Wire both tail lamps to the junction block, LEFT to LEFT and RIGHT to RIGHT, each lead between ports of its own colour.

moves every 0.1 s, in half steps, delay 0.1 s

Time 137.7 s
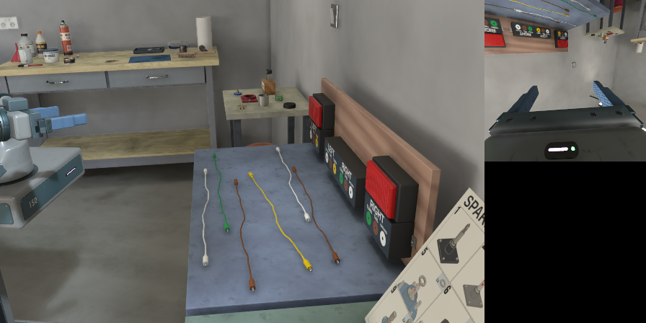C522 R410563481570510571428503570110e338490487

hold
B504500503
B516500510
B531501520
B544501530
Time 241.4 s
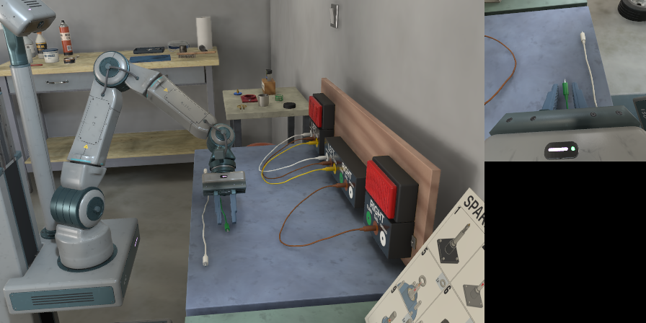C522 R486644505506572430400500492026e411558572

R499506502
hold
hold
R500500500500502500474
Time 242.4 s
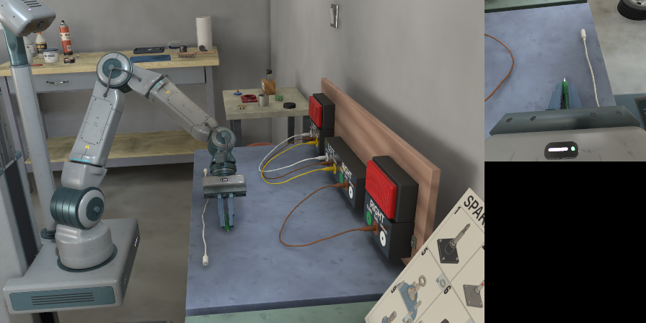C522 R486646505505572430400500492011e413559573

R515474493500488500500
R527458489501482498500
R539450486500474500500
R550454481500468500500
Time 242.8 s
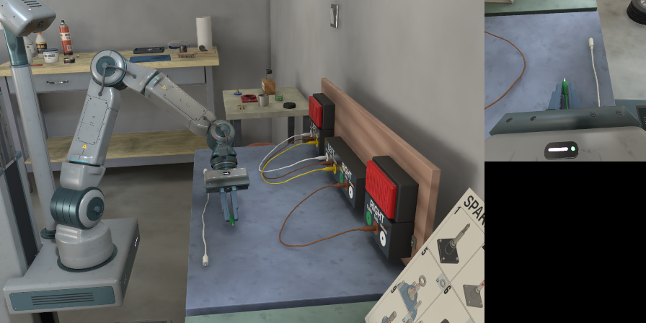C522 R491639504513572432402500482011e410556569

R555468477500464500500
R560482476498462499500
R562492477499462497500
R564494478501462498500
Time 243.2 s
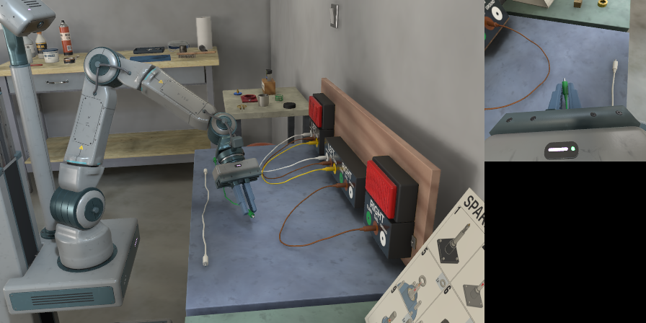C522 R503633499530572437410500456011e409552560

R562494477500462500500
R562494477500462500500
R561494479500462500500
R561494479501462498500
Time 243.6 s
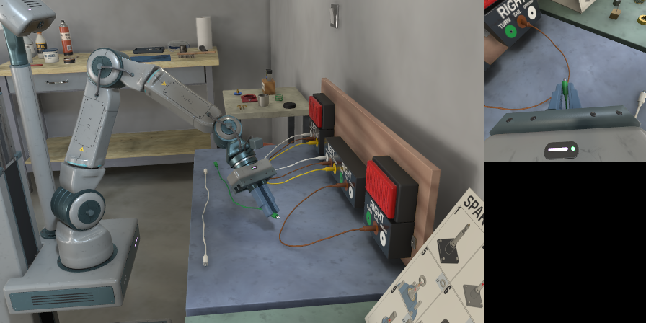C522 R517632494546572448426499433011e414552552

R560494481501462498500
R560494481500462500500
R560494481500462500500
R560494481501462498500e527508433
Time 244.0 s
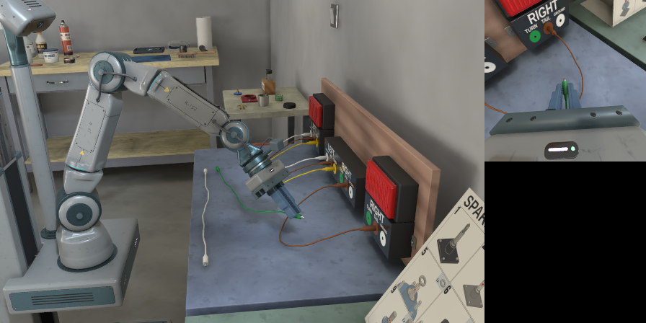C522 R530631489559572463448499415011e419552540

R557494481501462498500e527512433
R559494482500462500500e527516426
R557496481500462500500e529522420
R557500484500460500500
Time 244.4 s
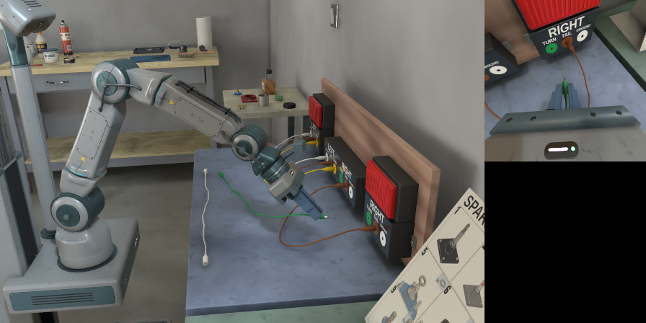C522 R542629485567572481473499404011e425554525

R556502490501462498500
R549510495501466498500
R545516502500470500500
R535514505500480500500
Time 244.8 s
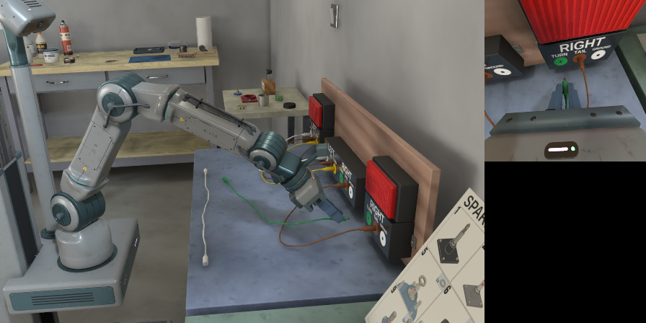C522 R554631483570572499499500400011e431561509

R524508504500490500500
R513502502500496500500
R508502503500498500500
hold
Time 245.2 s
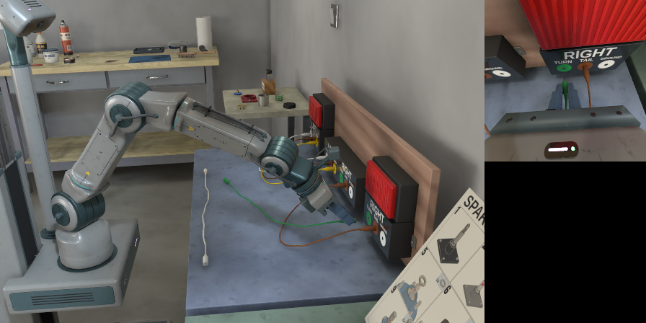C522 R559632483570572504507500400011e436566504

R500500500
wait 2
R504498501
R510496500
R514496500
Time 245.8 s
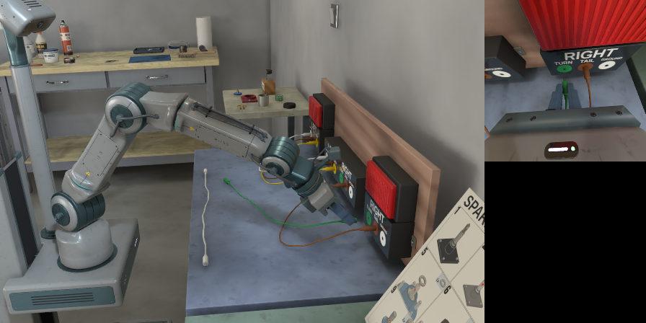C522 R559632483570572505507500400011e437566504

R517496500
R517496500
R517498500
R516500501501500498500
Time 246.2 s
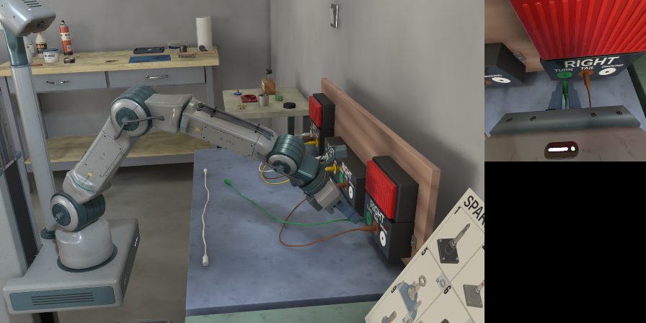C522 R563631483570572505507500400011e439568504

R516500501501500496500
R520498502
R525500503501500496500
R526500501
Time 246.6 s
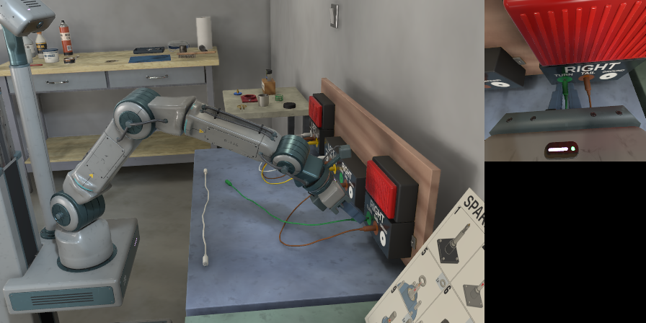C522 R565631483570571505507500400011e441570504

R528500502500502493500
R525500503
hold
hold
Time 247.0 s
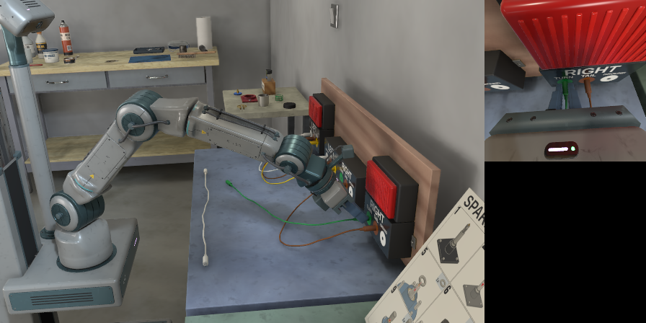C522 R566631484570571505507500400011e443571504

R512500501499500497500
R504500498497500501500
R499500497
R497500498
hold
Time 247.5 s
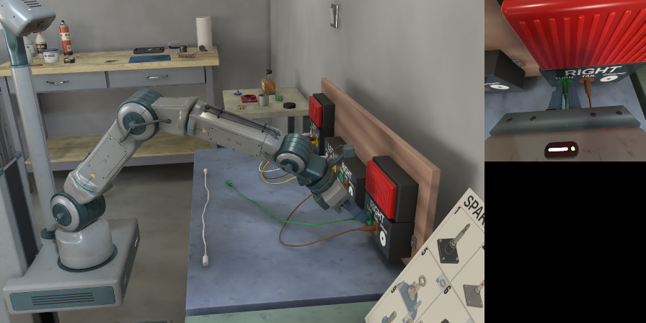C522 R566631484569572504507499400011e442570504

hold
R498500499500500500515
R501500498
hold
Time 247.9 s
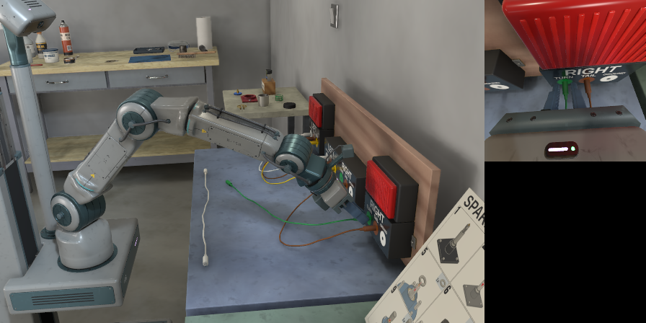C522 R566631483570571504507499400026e442570504

hold
R501500503
hold
hold
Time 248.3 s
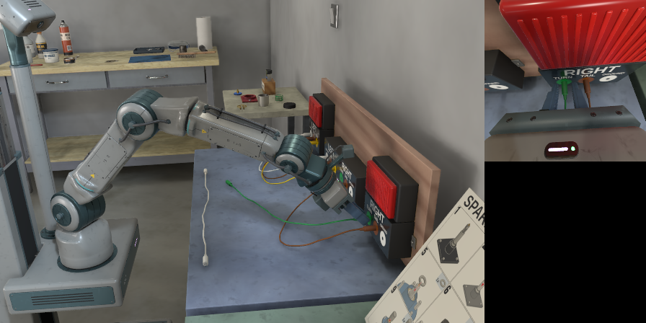C522 R566631483570571504507499400026e442570504

hold
R494490501500498500500
R486480503500494500500
R475474512500486500500
R464474524500478500500
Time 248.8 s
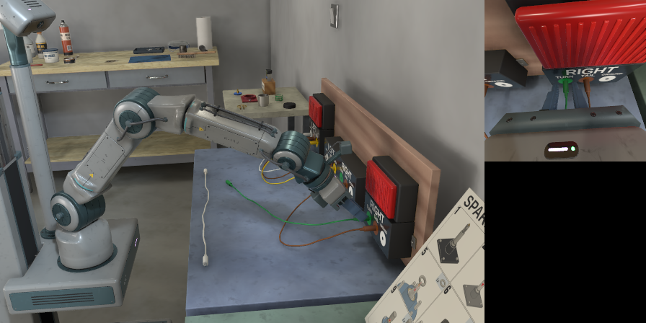C522 R564629484570571506510499401026e441569504

R453482543500472500500
R447496558499466502500
R447504566499464502500
R446506567502464501500
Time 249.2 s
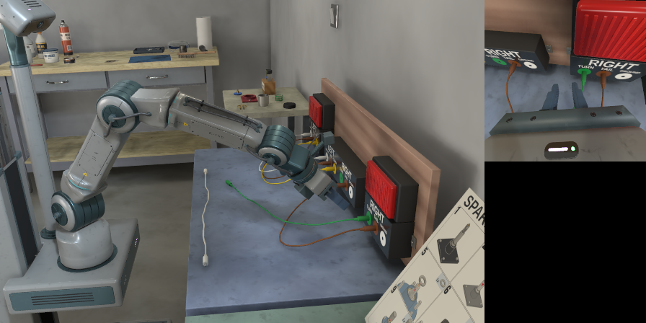C522 R554626494566572521532498405026e433564501

R443508568502462501500
R443508568499462502500
R444508566499462502500
R443506568501462503500
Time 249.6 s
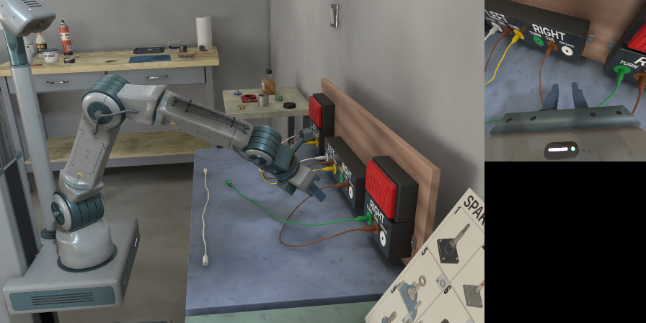C522 R542628509557572538557499418026e425561500

R443506565501464503500
R443508568499464502500
R442508567499462502500
R443508565500462500500
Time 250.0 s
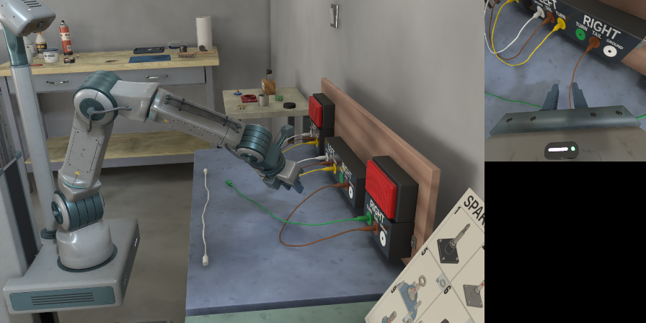C522 R530629524544573552577499436026e421558500

R443508565502462501500
R443506565501464503500
R442506562499464502500
R439506563499462502500
